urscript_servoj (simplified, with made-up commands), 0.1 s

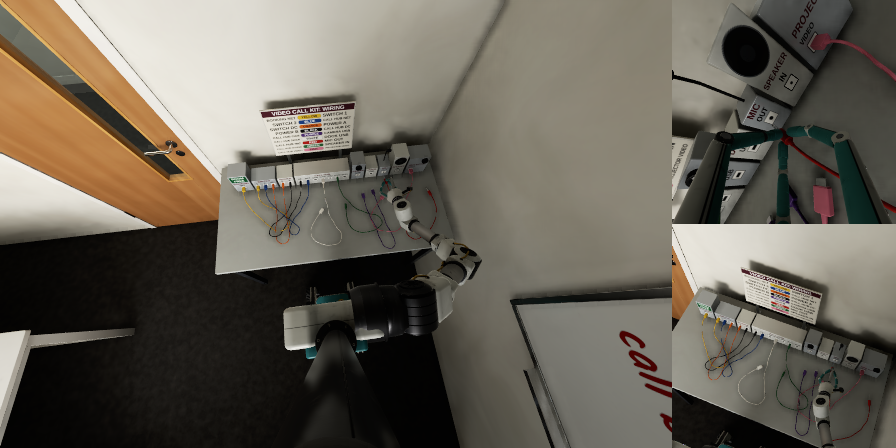R joints 25 52 -62 75 -38 -20 -71, 695 -388 48, 86 0 -51, -51 0 -86, 10, tips 0 -9 197, 11 5 198, -12 5 198. Torso joints 483. Base. Camera 32 -17 1202, 36 -4 -93, -13 -99 0
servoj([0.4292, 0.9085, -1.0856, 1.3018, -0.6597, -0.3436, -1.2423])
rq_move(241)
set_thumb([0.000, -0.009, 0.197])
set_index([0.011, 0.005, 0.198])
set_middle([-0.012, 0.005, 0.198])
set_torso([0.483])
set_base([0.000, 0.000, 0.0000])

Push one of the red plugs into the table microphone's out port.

servoj([0.4327, 0.8981, -1.0824, 1.2837, -0.6643, -0.3341, -1.2413])
rq_move(255)
set_thumb([0.000, -0.005, 0.196])
set_index([-0.001, 0.002, 0.194])
set_middle([0.000, 0.002, 0.194])
set_base([0.000, 0.000, 0.0002])
